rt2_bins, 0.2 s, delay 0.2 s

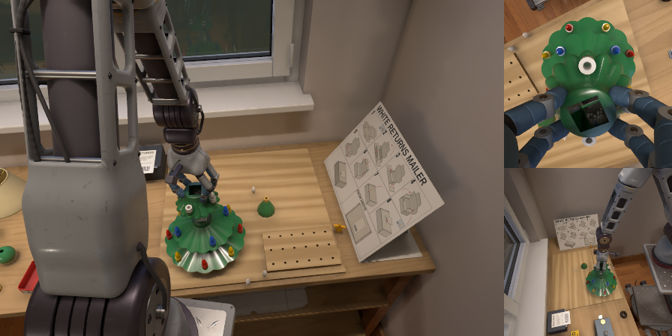R 582 22 264, 0 0 -100, 17 99 -1, 38, tips 19 -27 146, 18 28 146, -18 27 146, -18 -26 146. Base. Camera 68 -199 908, 68 10 -73, 12 -99 -2

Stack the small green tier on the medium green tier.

0 128 128 111 128 128 128 207 128 128 128 129 128 127 129 128 127 129 128 127 128 128 128
